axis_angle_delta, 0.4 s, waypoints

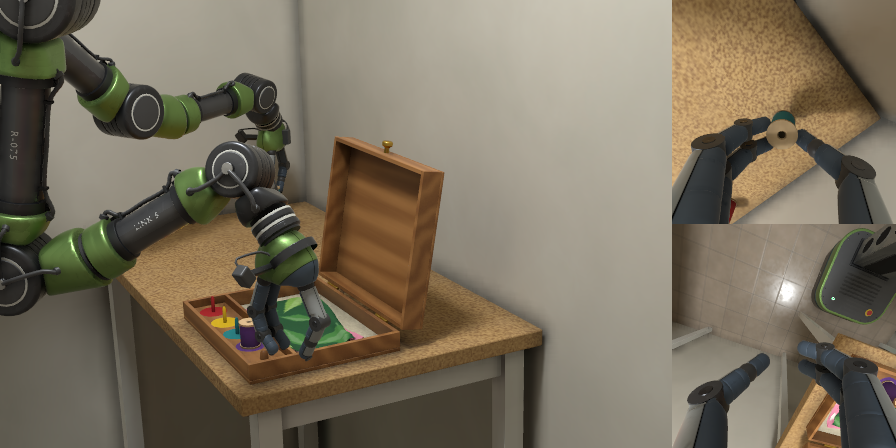R 313 -411 123, 0 0 -100, -42 91 0, 30, tips 0 -24 145, 12 23 146, -12 23 147. L 693 533 73, 1 0 -100, 77 64 0, 22, tips 0 20 145, 12 -22 147, -12 -17 146. Base. Camera -206 -1641 674, 42 87 -28, 90 -44 -4

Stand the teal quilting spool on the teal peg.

right position: 0.0 0.0 0.0; rotation: 0.98 -0.19 -0.04 0.1; thumb: 0.0 0.0 0.0; index: 0.0 0.0 0.0; middle: 0.0 0.0 0.0
left position: -4.5 -8.4 3.4; rotation: 0.01 -0.02 -1.00 4.4; gripper: 0.7; thumb: 0.0 -1.0 -0.3; index: 0.0 1.1 -0.3; middle: 0.0 0.6 -0.2
base: 0.0 0.0 0.0
